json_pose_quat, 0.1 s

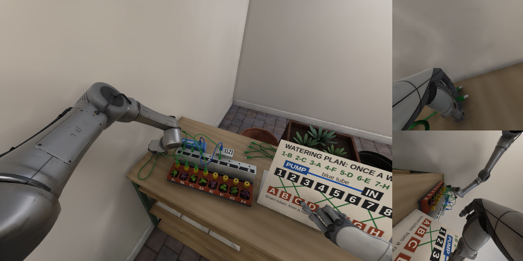R 379 -341 210, 89 -2 -46, 14 96 23, 74, tips 9 -10 133, 16 113 134, 7 47 80, -11 44 71. L 694 286 17, 21 1 -98, -10 -99 -3, 0, tips 18 -39 121, 19 -62 123, 7 -49 68, -11 -47 60. Base. Head 7 42. Camera 137 9 716, 74 10 -67, 13 -99 0
{"right": {"position": [0.379, -0.341, 0.210], "rotation": [0.518, 0.119, 0.845, 0.064], "gripper": 0.074, "thumb": [0.009, -0.010, 0.133], "index": [0.016, 0.113, 0.134], "middle": [0.007, 0.047, 0.080], "ring": [-0.011, 0.044, 0.071]}, "left": {"position": [0.694, 0.286, 0.017], "rotation": [0.010, -0.993, 0.053, -0.108], "gripper": 0.000, "thumb": [0.018, -0.039, 0.121], "index": [0.019, -0.062, 0.123], "middle": [0.007, -0.049, 0.068], "ring": [-0.011, -0.047, 0.060]}, "base": [0.000, 0.000, 0.000], "head": [0.131, 0.732]}

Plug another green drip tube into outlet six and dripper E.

{"right": {"position": [0.378, -0.341, 0.211], "index": [0.016, 0.112, 0.134], "ring": [-0.011, 0.043, 0.071]}, "left": {"position": [0.701, 0.288, 0.046], "rotation": [0.014, -0.993, 0.058, -0.106], "thumb": [0.018, -0.051, 0.117], "index": [0.022, -0.049, 0.117]}}
